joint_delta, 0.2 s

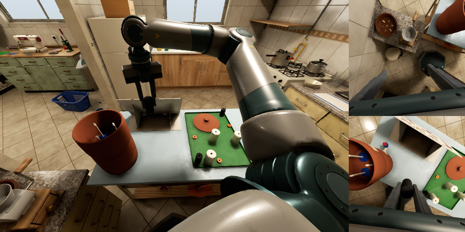R joints 107 37 -87 111 -72 98 84, 532 -155 380, 0 0 -100, -15 -99 1, 35. L joints 13 122 9 114 128 -96 25, 366 483 500, 0 0 -100, 0 -100 0, 128. Torso joints 819. Base. Head -31 43. Camera 126 -41 689, 63 -37 -68, -51 -86 0

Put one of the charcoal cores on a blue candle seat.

R516389506434516492553465 L500500500499501500500500 B500500500
